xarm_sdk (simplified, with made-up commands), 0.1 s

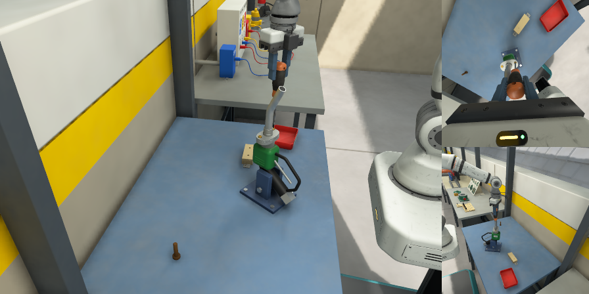R 464 -85 398, 0 -1 -100, -67 -74 0, 32. Base. Camera 383 816 744, 22 -81 -55, -97 -26 0
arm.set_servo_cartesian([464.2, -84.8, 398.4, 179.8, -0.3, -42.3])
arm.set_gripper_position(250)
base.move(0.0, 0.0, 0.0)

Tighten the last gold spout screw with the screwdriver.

arm.set_servo_cartesian([464.1, -84.8, 394.3, 180.3, -0.3, -73.8])
arm.set_gripper_position(179)
base.move(0.2, 0.0, 0.0)
